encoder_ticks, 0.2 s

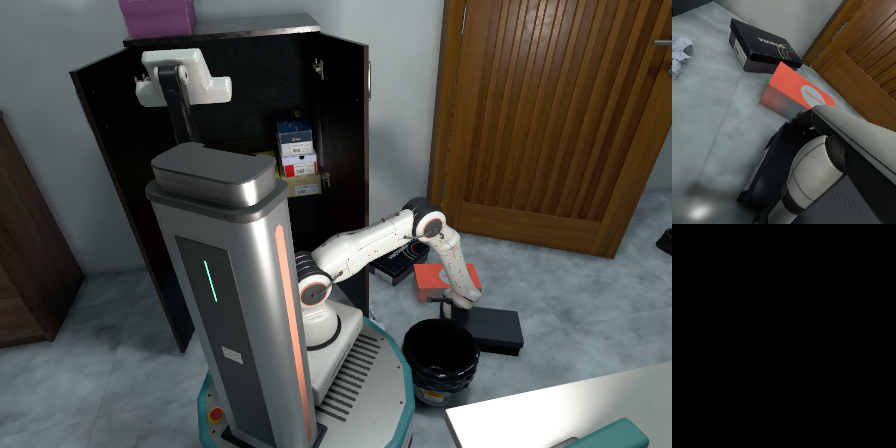R joints 41 70 86 -87 -33 53, 582 -303 70, -5 -1 -100, 96 27 -5, 136, tips 23 -24 171, 30 155 172, 6 153 177, -17 152 172, -39 147 145. Torso joints 25. Base. Camera -602 -446 1315, 73 39 -56, 44 -90 -5
2514,2847,3032,1057,1674,2653,136,23,-24,171,30,155,172,6,153,177,-17,152,172,-39,147,145,25,0,0,2048

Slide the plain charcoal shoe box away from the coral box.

2542,2883,2948,965,1648,2749,136,12,-5,173,30,139,177,7,135,179,-16,140,175,-40,146,146,25,0,0,2048
